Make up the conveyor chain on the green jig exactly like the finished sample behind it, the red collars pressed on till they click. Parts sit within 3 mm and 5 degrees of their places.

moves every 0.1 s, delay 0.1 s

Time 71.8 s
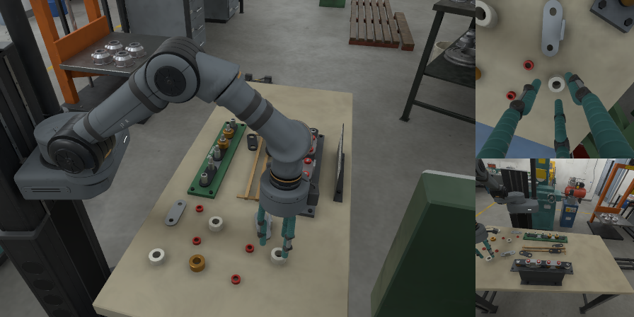C538 R524671383499600501558500582053e475565391

hold
hold
hold
hold
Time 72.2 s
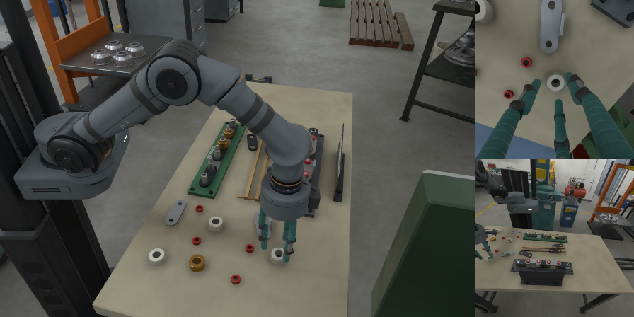C538 R524672382500600500558500582053e476566390

hold
R500500501
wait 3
R501509500
R502518500
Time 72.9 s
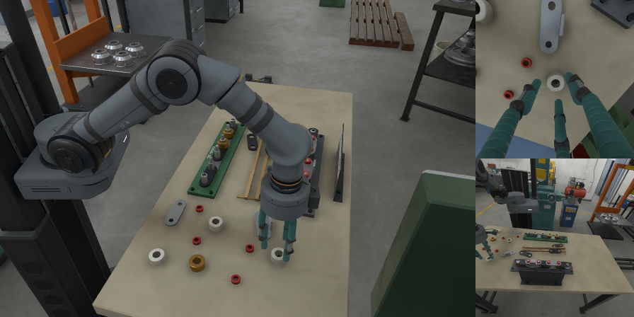C538 R524672382500600500558500582053e476566391

R502520500
R501517500
R500509500
hold
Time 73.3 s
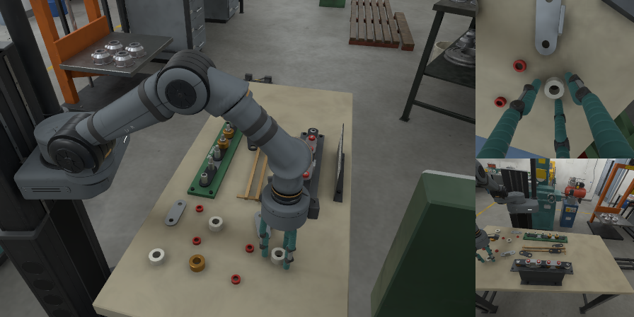C538 R525681382499600500558500582053e479570390

hold
R500500500500500499479
hold
hold
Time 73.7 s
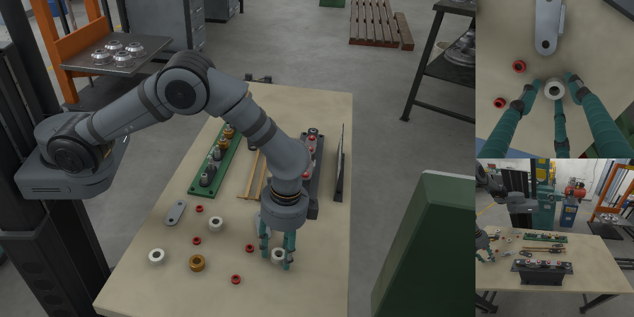C538 R525681382500600500558500582052e479570390

hold
hold
hold
R500498500
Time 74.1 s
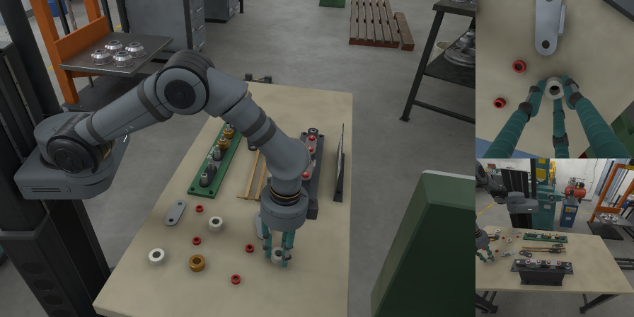C538 R525681382500600500558500582036e479570390

R499487503
R496474509
R490465524500501501500
R483464539500502501500
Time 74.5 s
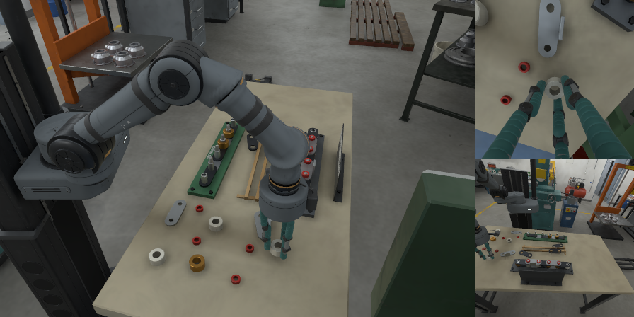C538 R523671387501600500558499581036e474563393

R478472550499503501500
R476482556500503501500
R475490558500503501500
R474496559501503501500e485490527
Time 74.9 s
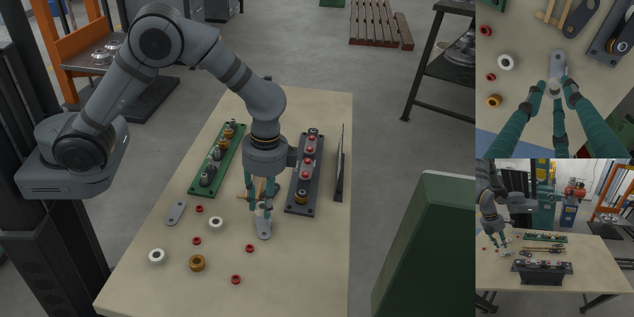C538 R514662407501600499561500579036e467554403

R473498560501504501500
R473499560501504501500
R475499560501504501500
R475499559500504501500
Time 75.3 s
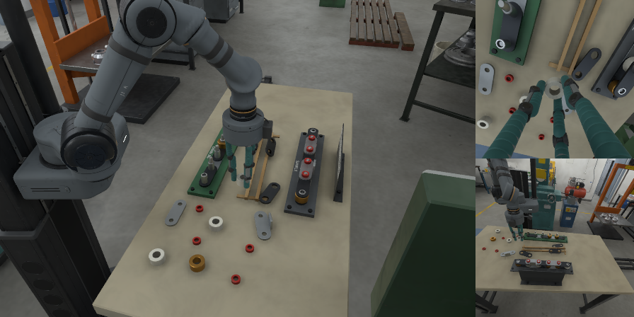C538 R502661434501600499566500575036e460550416

R474499560500503500500
R474500559501503500500
R474500559501503501500
R476501556501503501500
